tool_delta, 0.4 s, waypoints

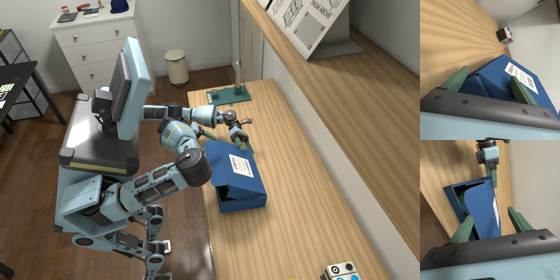R -88 876 861, 73 67 11, 67 -74 10, 76. L 93 1023 947, 36 30 -89, -51 -73 -45, 92. Base. Camera 1116, -6 70 71, 100 9 0

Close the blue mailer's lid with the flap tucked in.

R501480541508501501499 L495501501499498498499 B500500500
